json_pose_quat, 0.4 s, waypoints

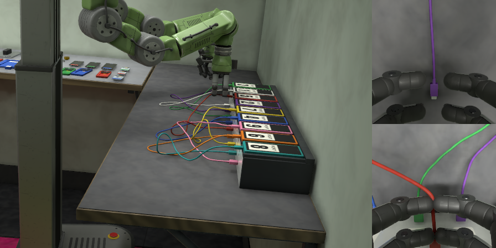R 494 -13 88, 1 -2 -100, 18 98 -2, 0, tips 18 -7 131, 18 7 131, -18 8 131, -18 -8 131. L 534 381 61, 0 0 -100, -63 78 0, 16, tips 18 16 130, 18 -16 131, -18 -16 131, -18 16 131. Base. Camera 144 -1638 523, 14 94 -31, 99 -12 8
{"right": {"position": [0.494, -0.013, 0.088], "rotation": [0.008, 0.090, 0.996, -0.009], "gripper": 0.000, "thumb": [0.018, -0.007, 0.131], "index": [0.018, 0.007, 0.131], "middle": [-0.018, 0.008, 0.131], "ring": [-0.018, -0.008, 0.131]}, "left": {"position": [0.534, 0.381, 0.061], "rotation": [0.001, -0.333, 0.943, 0.001], "gripper": 0.016, "thumb": [0.018, 0.016, 0.130], "index": [0.018, -0.016, 0.131], "middle": [-0.018, -0.016, 0.131], "ring": [-0.018, 0.016, 0.131]}, "base": [0.000, 0.000, 0.000]}

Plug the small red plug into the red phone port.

{"right": {"position": [0.506, -0.014, 0.088], "rotation": [0.009, 0.091, 0.996, -0.008], "thumb": [0.018, -0.002, 0.128], "index": [0.018, -0.002, 0.126], "middle": [-0.018, 0.000, 0.126], "ring": [-0.018, -0.001, 0.127]}, "left": {"rotation": [0.001, -0.332, 0.943, 0.000], "index": [0.018, -0.015, 0.131]}}
